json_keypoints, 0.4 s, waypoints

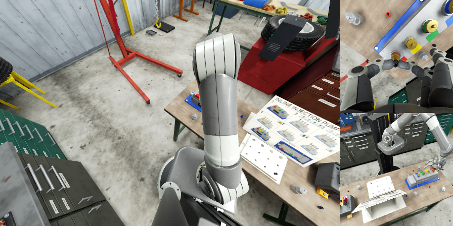R 617 154 172, -4 -2 -100, -93 -38 5, 8, tips 0 -18 158, 30 95 177, 0 13 160, -30 94 176. Base. Camera 2 180 819, 46 17 -87, 35 -94 0
{"arm": {"points": [622.2, 156.1, 292.1, 629.8, 159.3, 171.5, 604.3, 148.9, 172.8], "thumb": [0.0, -17.9, 157.7], "index": [30.3, 94.6, 176.5], "middle": [0.0, 13.0, 159.9], "ring": [-30.3, 94.3, 176.5]}, "base": [0.0, 0.0, 0.000]}

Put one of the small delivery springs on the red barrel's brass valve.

{"arm": {"points": [622.2, 155.3, 280.4, 626.5, 157.1, 160.1, 608.0, 149.6, 161.0], "thumb": [0.0, -11.9, 154.8], "index": [30.3, 94.5, 176.2], "middle": [0.0, 2.4, 153.5], "ring": [-30.3, 94.3, 176.4]}, "base": [0.1, 0.0, 0.000]}
